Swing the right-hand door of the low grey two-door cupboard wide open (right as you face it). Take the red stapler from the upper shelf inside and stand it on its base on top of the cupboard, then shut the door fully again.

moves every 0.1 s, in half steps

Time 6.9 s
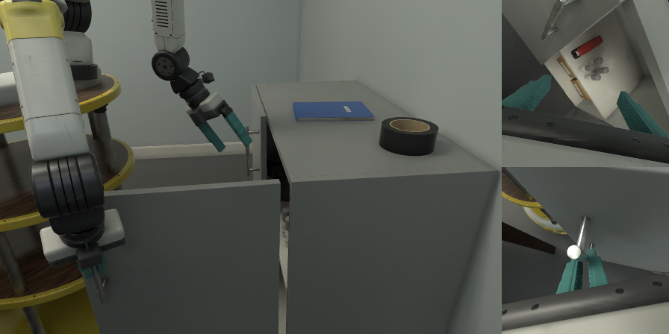C526 R425612375475588540586500552011e411483397 L488594472555584501562461432110e449448462

R541494438496480501500 L522538469518528482500
R536494465496492499500 L526538468518526482500
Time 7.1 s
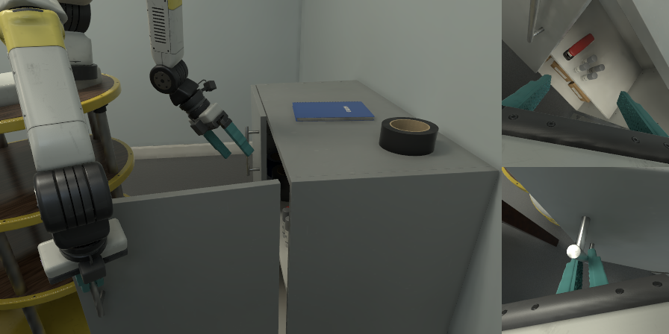C526 R427612368472588539582500558012e411489394 L490598469560580501551462423110e449456453

R525494487 L526538468520526482500
R516494498 L528538467519526480500
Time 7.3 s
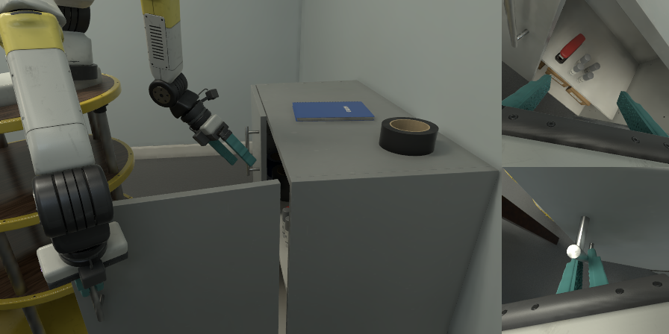C526 R427612366472588539581500558011e410490393 L493602465566575500540465415110e448464444

R509494504 L528536467519526480500
R509494504498502499500 L528536467520524482500
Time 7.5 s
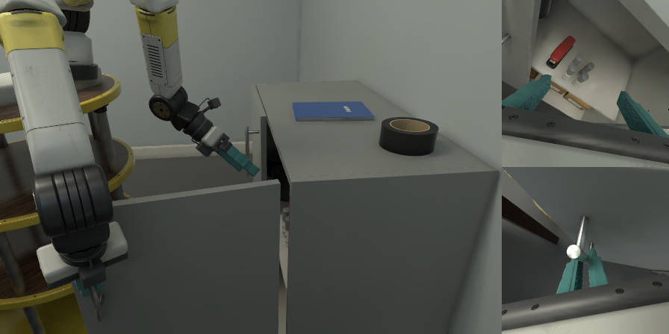C526 R427612366473588538582500558011e410490393 L497606462571570499530469410110e447473437

R507494504 L529538463520524482500
L529538463522524481500
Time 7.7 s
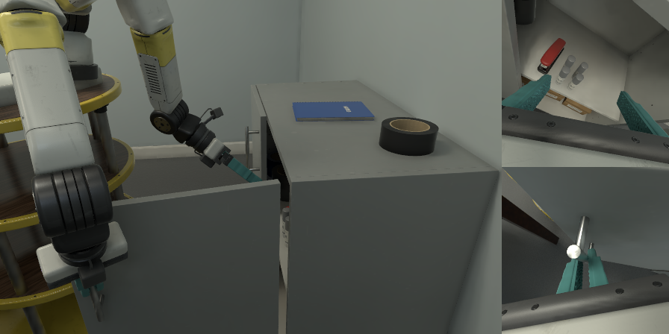C526 R427612366473588538582500558011e410490393 L500611457576566498519474405110e444482430

R507494502 L526534468520522482500
L521528471516520485500
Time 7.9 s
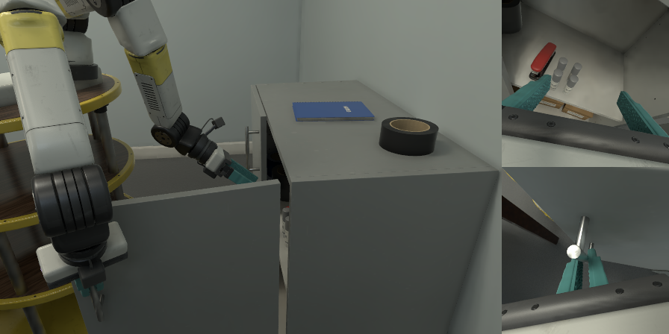C526 R427612366473588538582500558011e410490393 L503615454579561496510481402110e440491425

L515518481511514488500
L507512488507508494500
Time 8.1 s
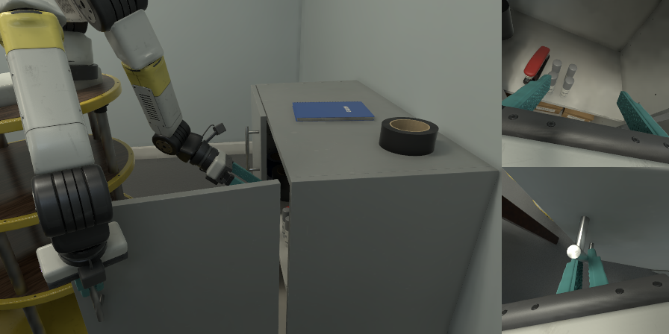C526 R427612366473588538582500558011e410490393 L504617452581558494505484401110e437496422

L503506495
hold
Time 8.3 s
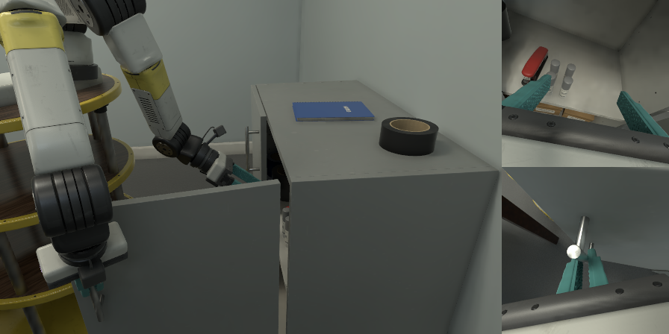C526 R427612366473588538582500558011e410490393 L505617451581558494504485401110e437498421

L501498502500500500500
hold
L498498501500500500460
L504502505500500500460
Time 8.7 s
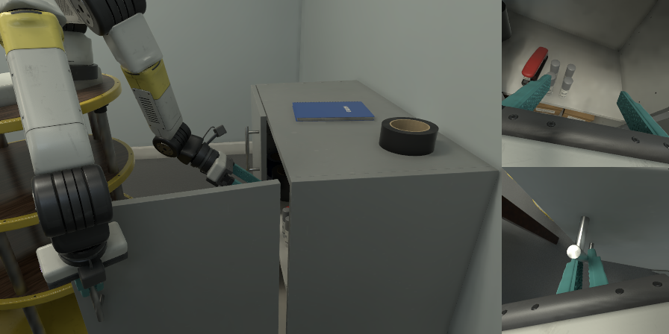C526 R427612366473588538582500558011e410490393 L505617451581558494504485401110e437498421

L514508513501498498460
L531516527503494497460
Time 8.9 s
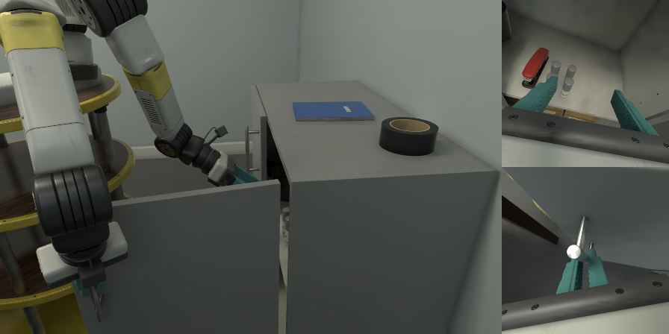C526 R427612366473588538582500558011e410490393 L506618452582557495504485401079e437499421

L547526541505492495468e524540518
L560532549507492494500e531552527
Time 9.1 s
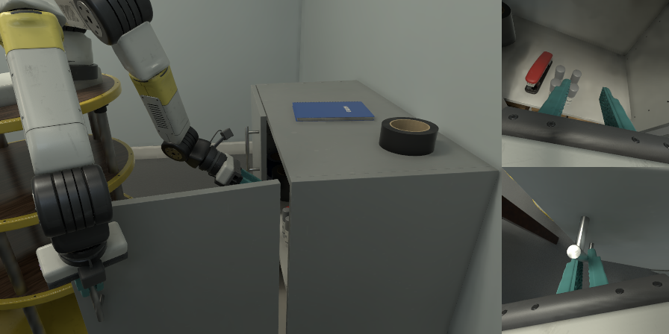C526 R427612366473588538582500558011e410490393 L512621456583556498507487401046e440503423

L565536554507492494500e529558529
L568536555507490494500e530558531
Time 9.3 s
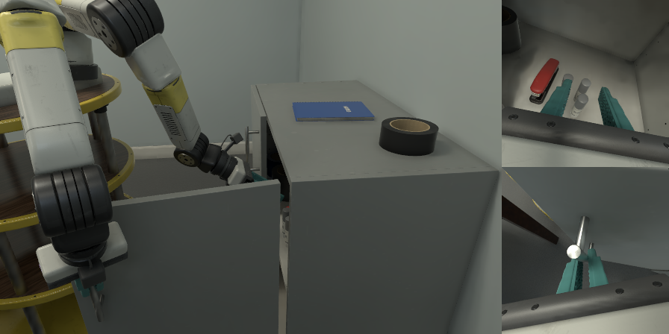C526 R427612366473588538582500558011e410490393 L519625462584554502509489401047e443509426

L568536555507490496500e529556535
L569534553506494500500e532546541
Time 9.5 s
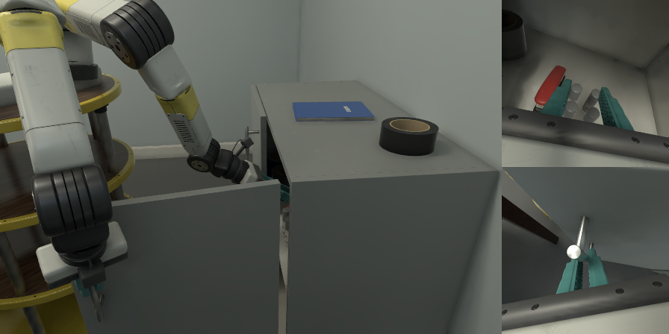C526 R427612366473588538582500558011e410490393 L527629468585552507513492401047e446515430

L571532551505496505500e537536548
L566532550506496513500e540520553
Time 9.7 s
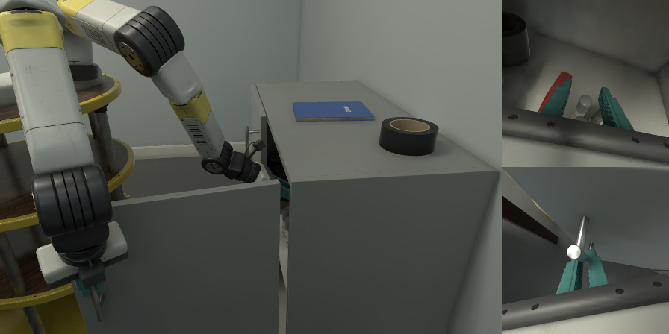C526 R427612366473588538582500558011e410490393 L535633473584553510515494401047e450519435

L558532544506498521500e544506558
L542524536506502519500
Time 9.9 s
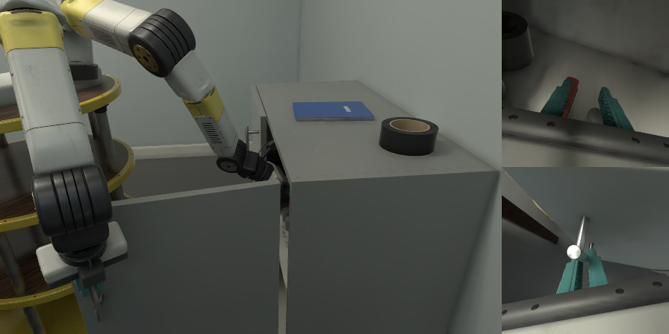C526 R427612366473588538582500558011e410490393 L542637478580559512516498401047e455520441

L522516525502504516500
L508508514501502510500
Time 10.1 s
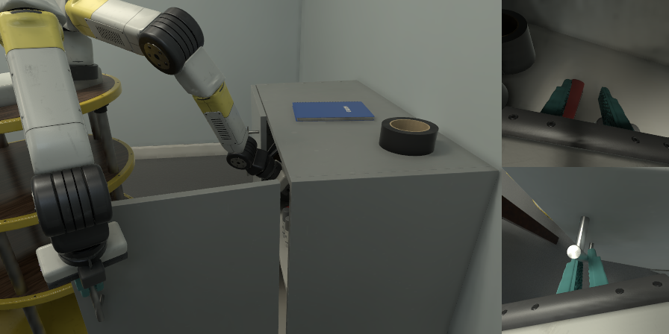C526 R427612366473588538582500558011e410490393 L544639481576564512515500401047e458519446

hold
hold
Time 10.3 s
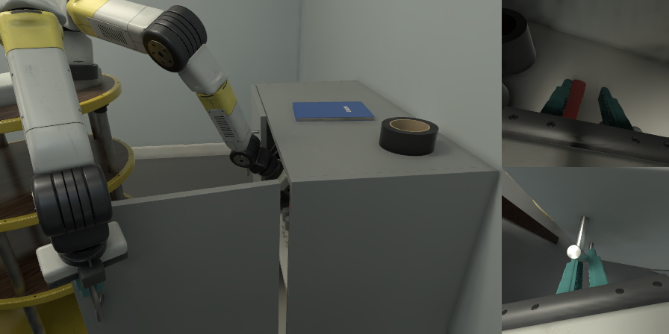C526 R427612366473588538582500558011e410490393 L545640482575565512515501401047e459519447

R505494503
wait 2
L496496501
hold
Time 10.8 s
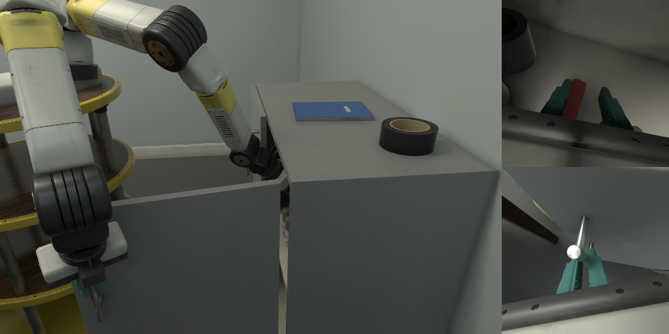C526 R427612366473588538582500558011e410490393 L545639482575565512515501401047e459519447

hold
L501500502
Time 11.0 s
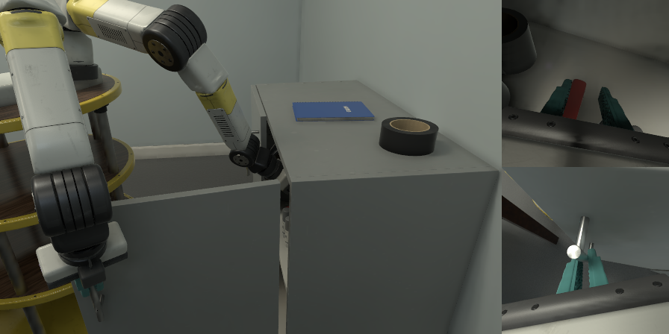C526 R427612366473588538582500558011e410490393 L545639482575565511515501401047e459518447

L504506507501502504500
L508512514502502506500
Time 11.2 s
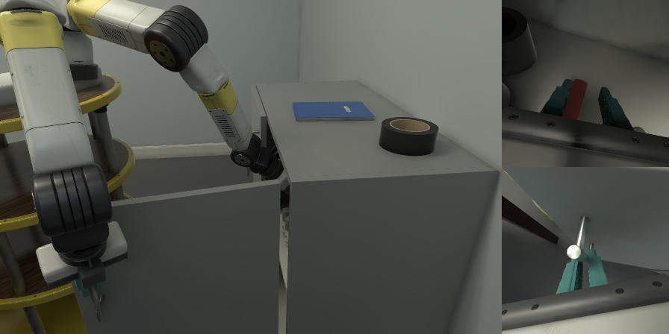C526 R427612366473588538582500558011e410490393 L545641483574566511514502401047e460519448

L504512520501504510500
L495512520500506515500
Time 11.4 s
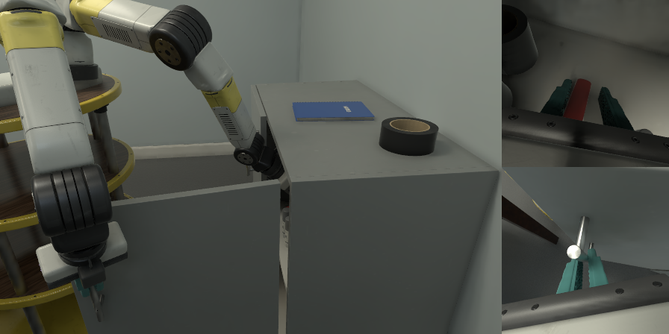C526 R427612366473588538582500558011e410490393 L546642485571570510512503401047e461519451

L487518514502506516500
L481526506502506514500
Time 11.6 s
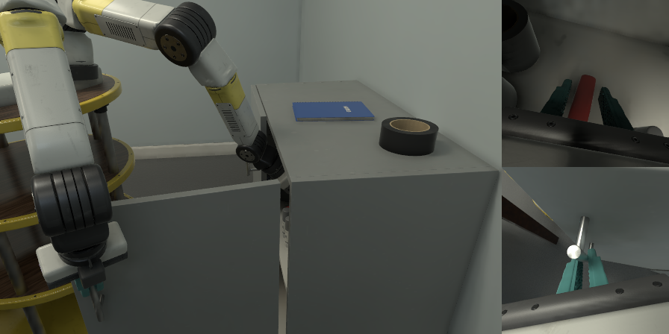C526 R427612366473588538582500558011e410490393 L544645486567573509510504401047e463517454

L479530500501504510500
L484528501500504508500
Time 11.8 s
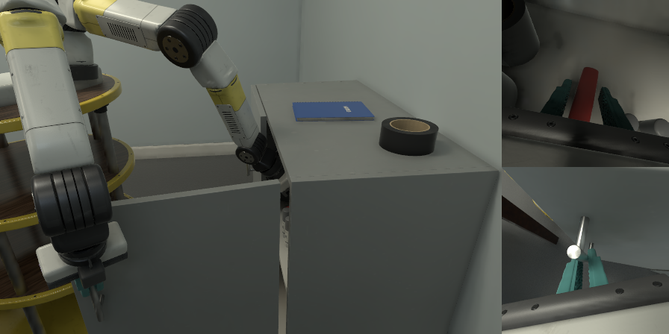C526 R427612366473588538582500558011e410490393 L542648486565576509508505400047e464518456

L485528498500504508500
L487524498500502506500
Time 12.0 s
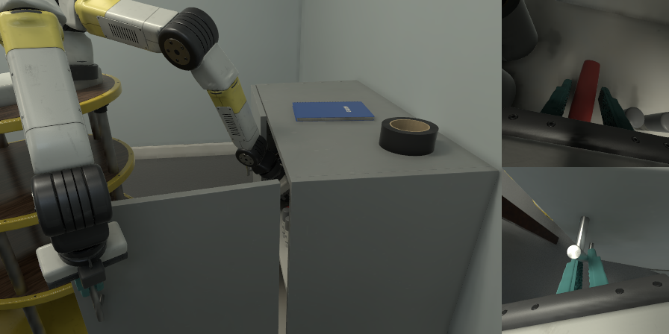C526 R427612366473588538582500558011e410490393 L541652486563578508506505400047e464520457

L489524497500502506500
L489522499502502506500
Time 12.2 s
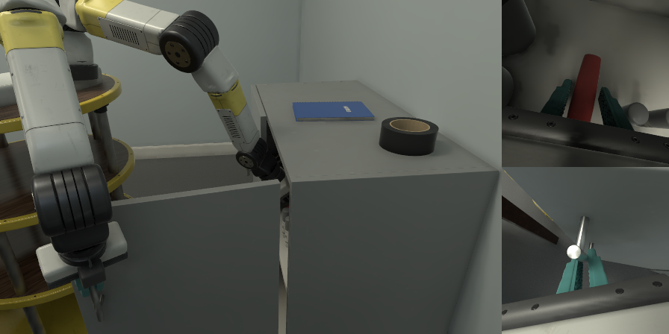C526 R427612366473588538582500558011e410490393 L540654486561579508506505400047e465522458

L492516500502502506500
L495508497501502504500
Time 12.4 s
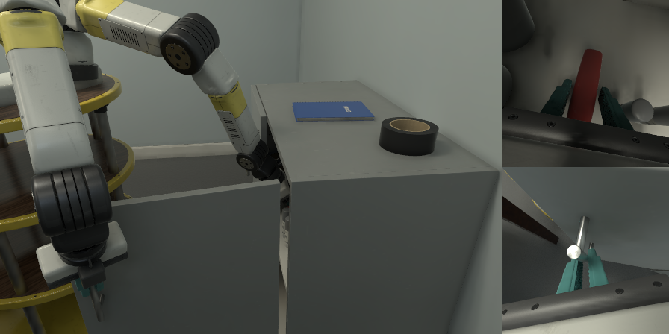C526 R427612366473588538582500558011e410490393 L539656486559580508505506400047e465523459

L496504499499502504500
L496504499
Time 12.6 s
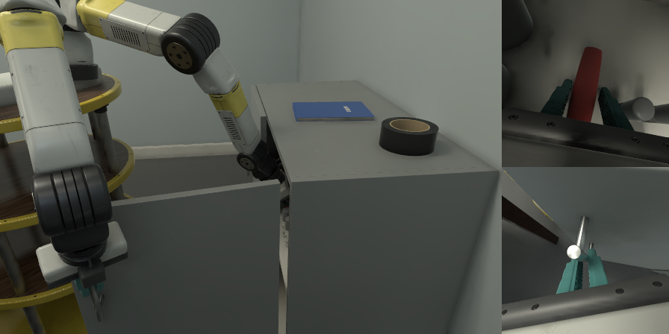C526 R427612366473588538582500558011e410490393 L539657485558581507504506400047e465523460

hold
hold
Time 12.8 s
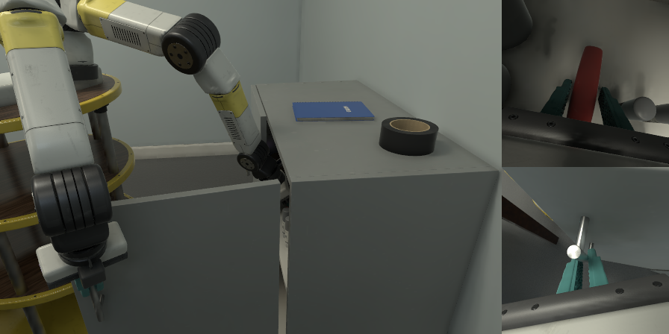C526 R427612366473588538582500558011e410490393 L539657485558581507504506400047e465523460

L500498500500500500460
L498498501500500500460
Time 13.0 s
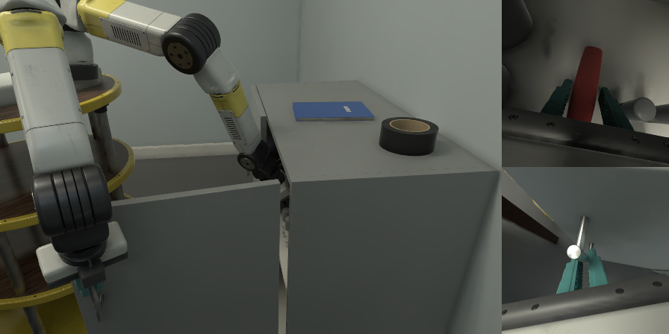C526 R427612366473588538582500558011e410490393 L539657485558581507504506400047e465523460

L498498501500500500460
hold
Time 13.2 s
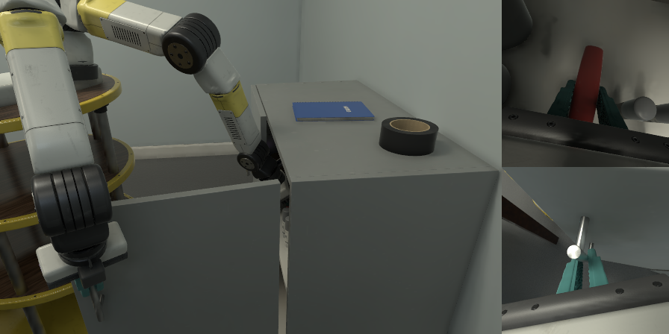C526 R427612366473588538582500558011e410490393 L539657485558581507504506400036e465523460

L500496500500500500490
L500496500502500499490
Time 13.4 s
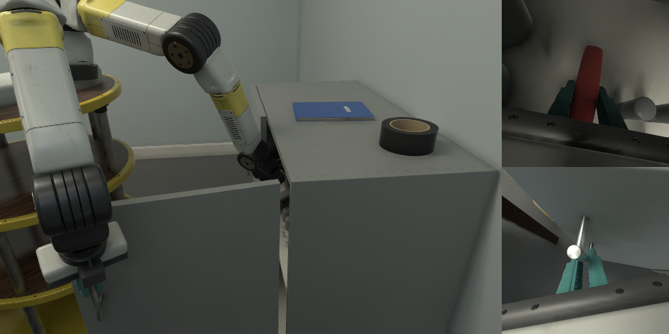C526 R427612366473588538582500558011e410490393 L539657485558581507504506400036e465523460

L500496500502500499490
hold
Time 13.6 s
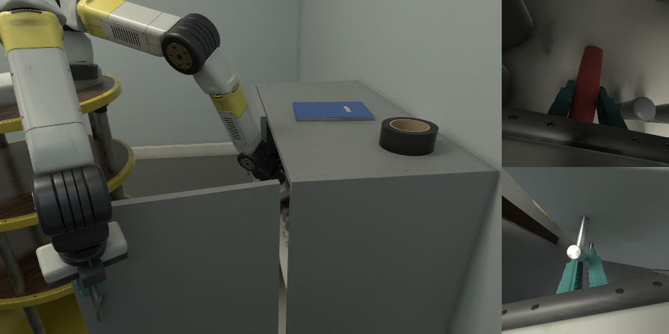C526 R427612366473588538582500558011e410490393 L539657485558581508504507400036e465523460

hold
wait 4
L503490503501498498500
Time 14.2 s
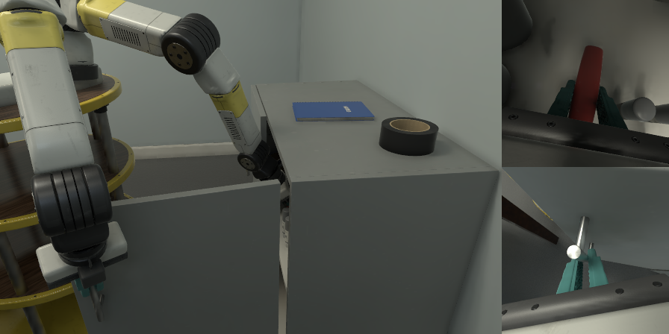C526 R427612366473588538582500558011e410490393 L539657485558581508504507400036e465523460

L510484507501494496500e498500494
L515480510502490493500e494502487
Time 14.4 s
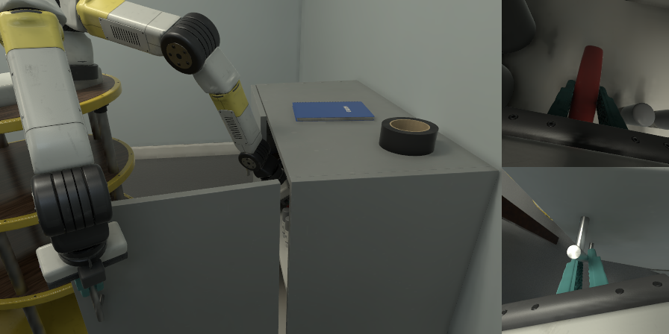C526 R427612366473588538582500558011e410490393 L541655486559580510507507401036e465523459

L518474512504490491500
L517470510505488490500
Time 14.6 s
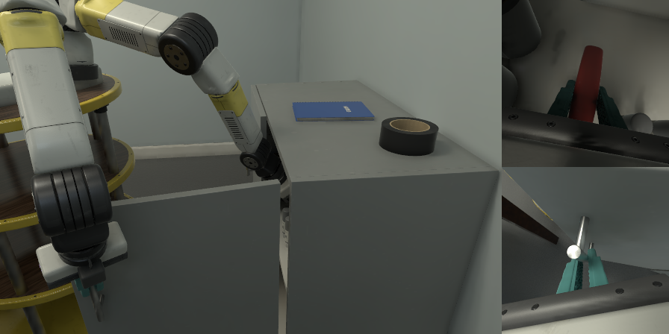C526 R427612366473588538582500558011e410490393 L543653488561578514511508401036e464523457

L516468514505486490500
L516464512507484488500
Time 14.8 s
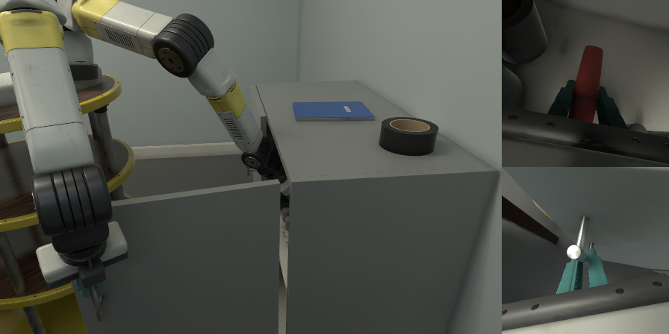C526 R427612366473588538582500558011e410490393 L545649489563576519517510402036e462523453

L512460511508480485500
L497456505508478483500
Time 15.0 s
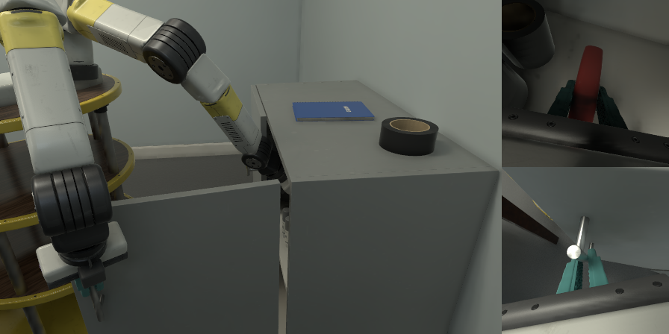C526 R427612366473588538582500558011e410490393 L546645490565572526525511404036e458525447

L482456501507478481500
L466460497508480483500
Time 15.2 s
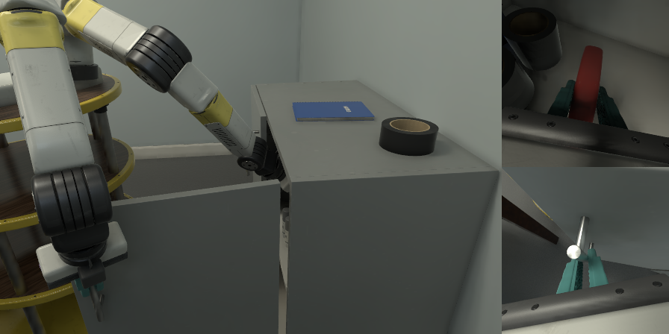C526 R427612366473588538582500558011e410490393 L543641490567567533534512407036e451528439

L453466495506484486500
L441476492504488486500
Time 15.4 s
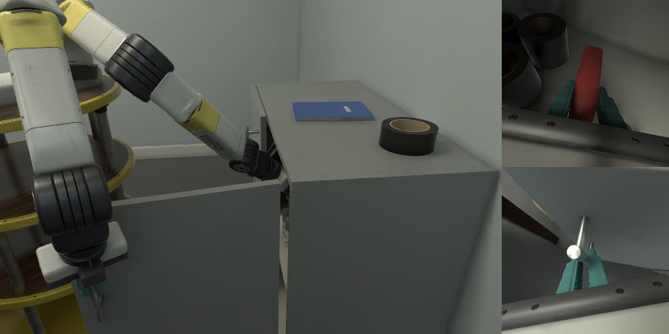C526 R427612366473588538582500558011e410490393 L538638489568563537539511409036e443530431

L435484490501492489500
L427488485496498495500e460486463
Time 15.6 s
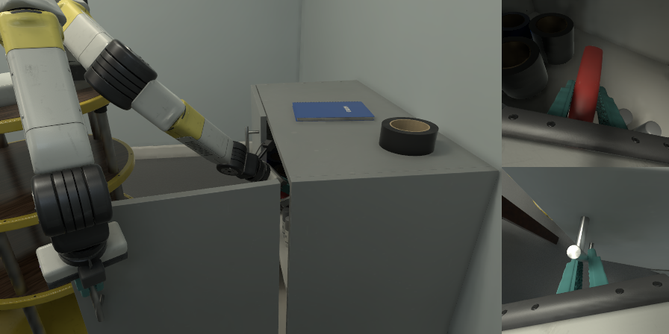C526 R427612366473588538582500558011e410490393 L530637487570561539542510410036e435532425

L422488483494502500500e488456474
L421478479489506505500e513420488
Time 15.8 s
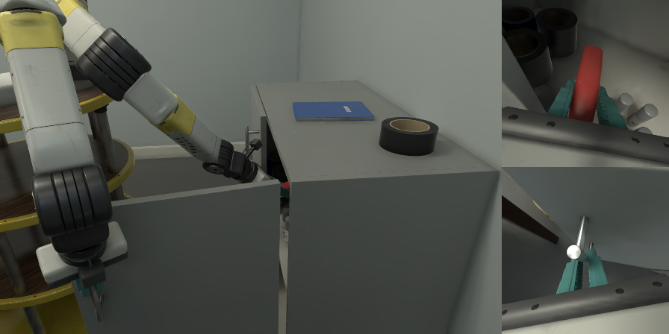C526 R427612366473588538582500558011e410490393 L522635485570562536540507409036e434527422

L419466473483508513500
L420454469483510520500
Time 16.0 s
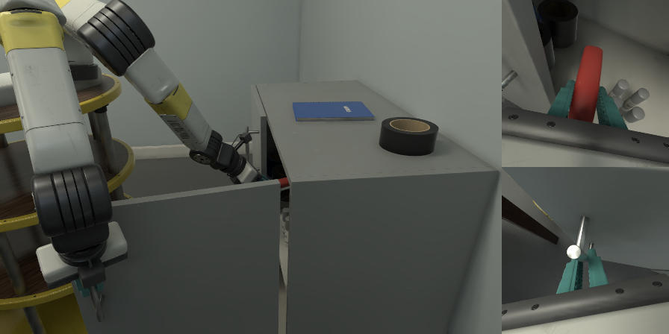C526 R427612366473588538582500558011e410490393 L513631482567568529537503407036e437515422

L422444468483512521500
L422434466486512523500
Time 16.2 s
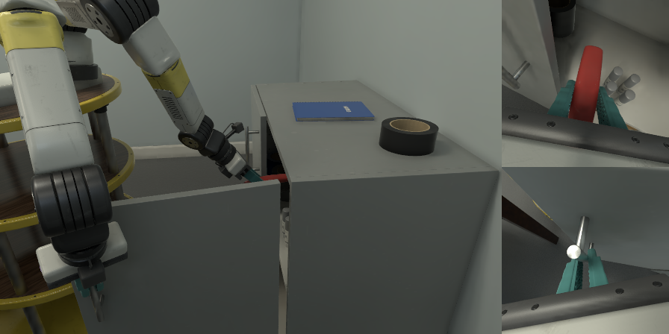C526 R427612366473588538582500557011e410490393 L505625479563575522532501405036e441501424

L422428466490512522500
L426422465494510516500e486382516
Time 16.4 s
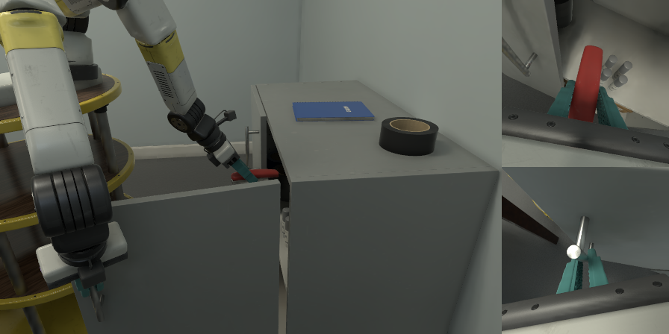C526 R427612366473588538582500557011e410490393 L496617475558580517528500404036e441487426

L427420465498510513500e469390509
L433416463499508511500e448396498
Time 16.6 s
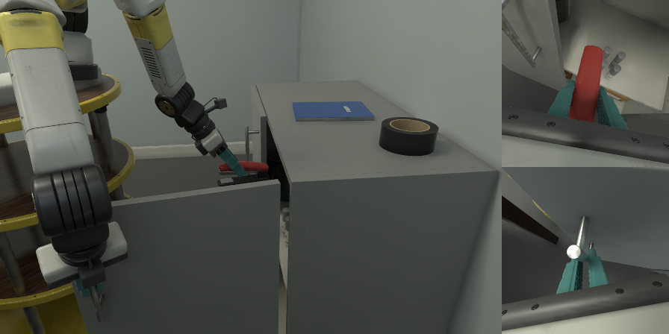C526 R427612366473588538582500557011e410490393 L488608471554583515525501403036e438475428

L438412464500508508500e434400496
L448408463502508506500e422400497
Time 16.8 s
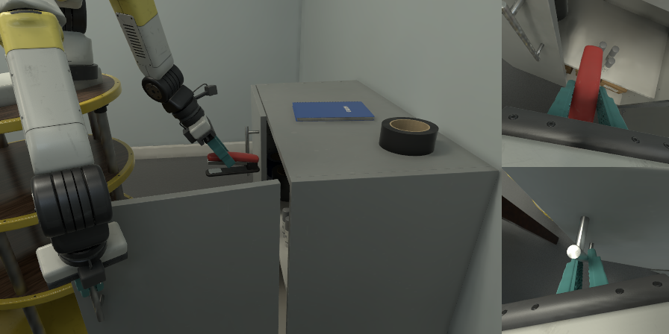C526 R427612366473588538582500557011e410490393 L482599467553584513522502403036e431464427

L458404464503508503500e414402504
L474398466504508499500e410404513
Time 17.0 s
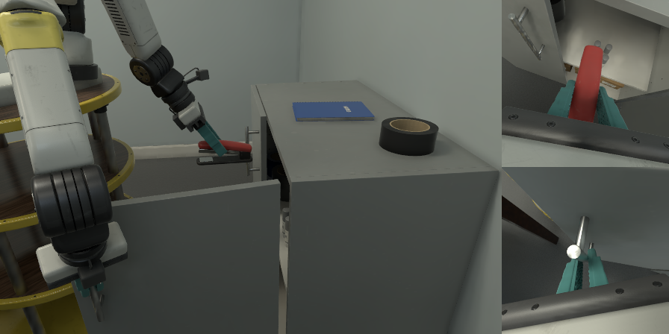C526 R427612366473588538582500557011e410490393 L478588463552584513519503402036e422453428

L491394467503508497500e411410523
L513394471503510495500
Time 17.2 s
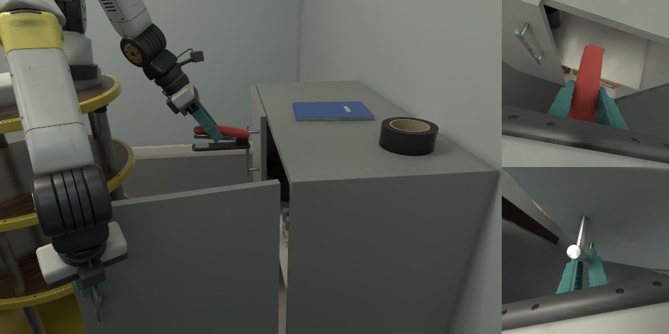C526 R427612366473588539582500557011e410490393 L478577460553584512516504401036e412442431

L534400474502512493500
L562416476500512492500
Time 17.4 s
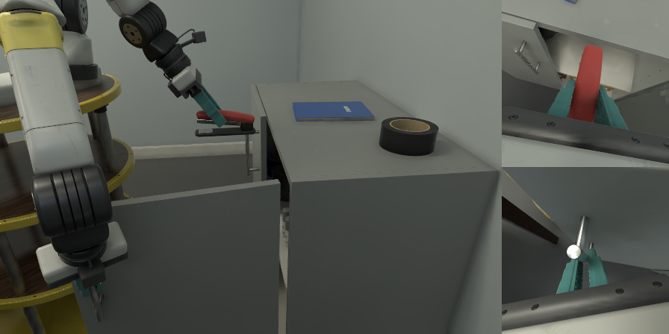C526 R427612366473588539582500557011e410490393 L482566457556582510512504401036e405434435

L586436480500512494500
L601458483501512496500
